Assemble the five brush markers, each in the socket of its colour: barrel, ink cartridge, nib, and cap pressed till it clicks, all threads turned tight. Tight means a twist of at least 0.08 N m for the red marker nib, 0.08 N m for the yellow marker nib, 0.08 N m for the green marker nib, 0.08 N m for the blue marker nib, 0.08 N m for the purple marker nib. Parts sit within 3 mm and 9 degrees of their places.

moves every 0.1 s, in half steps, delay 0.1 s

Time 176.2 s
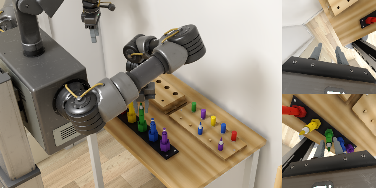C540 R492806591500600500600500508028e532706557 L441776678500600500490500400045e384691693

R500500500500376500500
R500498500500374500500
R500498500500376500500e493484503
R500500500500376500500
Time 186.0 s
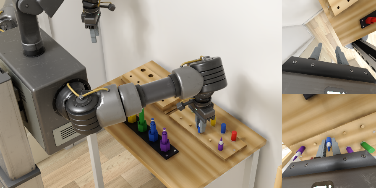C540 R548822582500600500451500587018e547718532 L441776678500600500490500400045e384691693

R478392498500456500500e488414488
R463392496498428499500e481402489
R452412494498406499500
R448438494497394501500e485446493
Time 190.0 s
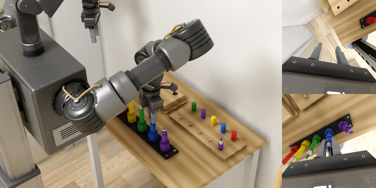C540 R502805577501600500532500405018e536695545 L441776678501600500490500400045e384691693

R501504498500624500500e503506499
R501504498500626500500
R501504498500626500500
R501504498500626500500e503508499
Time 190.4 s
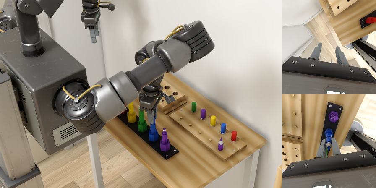C540 R502805577500600500449500414018e536696544 L441776678501600500490500400045e384691693

R501504498500626500500
R501504498500626500500
R501504498500624500500e504508498
R501504498500624500500
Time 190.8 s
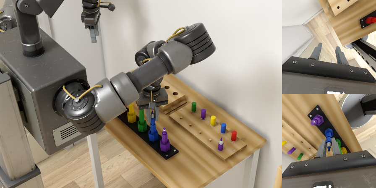C540 R502805577500600500401500485018e537698544 L441776678501600500490500400045e384691693

R501504498500626500500
R501504498500626500500e502506501
R501504498500624500500
R499504497500624500500
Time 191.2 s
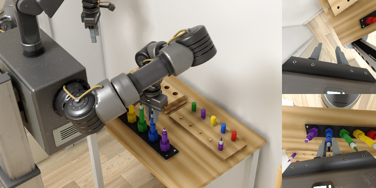C540 R503805577500600500426500567018e538699543 L441776678501600500490500400045e384691693

R499504497500626500500
R500504500500624500500e502508501
R500504500499624502500
R500504500499626502500e502506501
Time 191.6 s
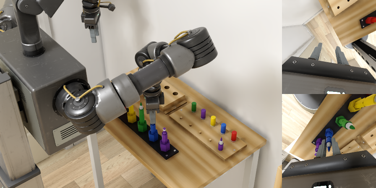C540 R502805577501600500503500600018e538700543 L441776678500600500490500400045e384691693

R501504498500628500500
R501504498500626500500
R501504498500624500500e504508498
R500504500500626500500
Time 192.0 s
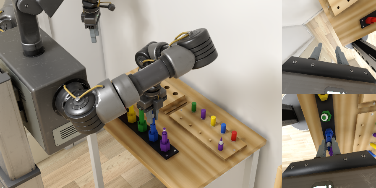C540 R502805577500600500579500561018e539702542 L441776678501600500490500400045e384691693

R500504500500622500500
R500504500500600500500e503506499
R501504498500574500500
R501504498500542500500
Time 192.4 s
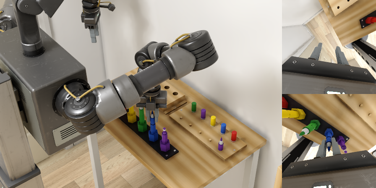C540 R502805577501600500599499484018e539703542 L441776678501600500490500400045e384691693

hold
hold
hold
R500504500500500500510
hold
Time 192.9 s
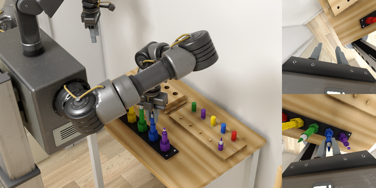C540 R502805577500600500594500466018e540703542 L441776678501600500490500400045e384691693

hold
hold
R501498498500488500500
R501498498500464500500
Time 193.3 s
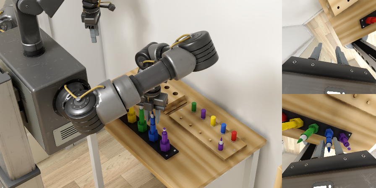C540 R502806577500600500594500466028e540703542 L441776678500600500490500400045e384691693

R500498500500434500500e496492502
R500500500500402500500
R500500500500384500500
R500500500500378500500e496492502
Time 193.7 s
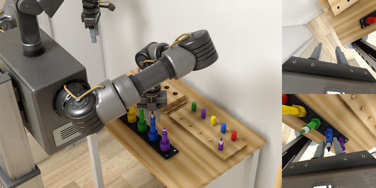C540 R503806577500600500600500509028e539702542 L441776678500600500490500400045e384691693

R500498500500378500500
R500498500500374500500
R498500499500376500500
R500500500500376500500e495492504
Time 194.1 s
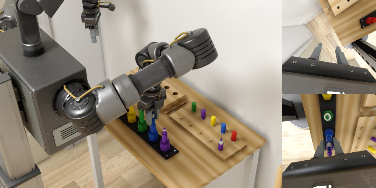C540 R503806577500600500557500582028e539701542 L441776678500600500490500400045e384691693

R500500500500376500500
R500498500501376498500
R498500499500376500500e495492504
R500500500500376500500
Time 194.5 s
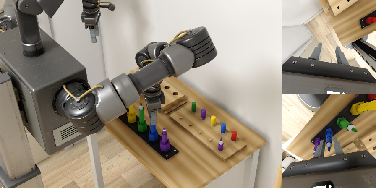C540 R502806577500600500473500596028e538700543 L441776678501600500490500400045e384691693

R500500500500376500500
R501498498500376500500
R501498498500376500500e496492502
R500500500500378500500
